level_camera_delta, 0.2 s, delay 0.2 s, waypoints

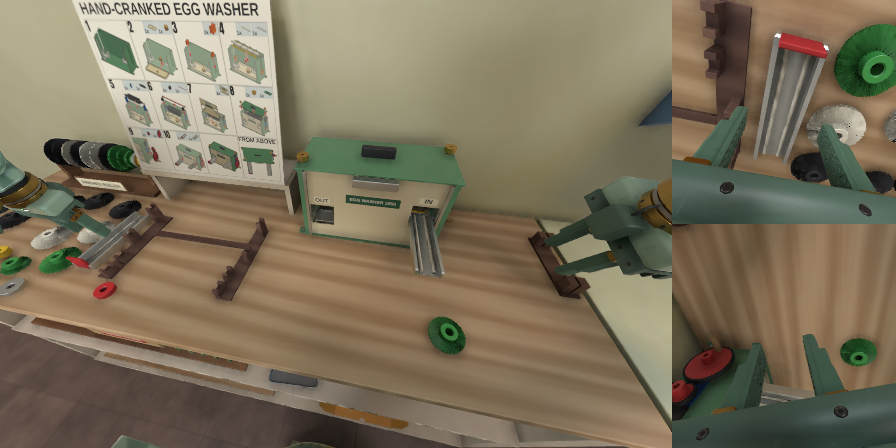R 355 282 214, -9 95 29, -11 28 -95, 37. L -585 383 366, 4 98 20, -98 0 19, 69. Base. Head 11 45. Camera 454, 0 71 71, 100 0 0

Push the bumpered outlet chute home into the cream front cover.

R501500500 L500514501 B500500500
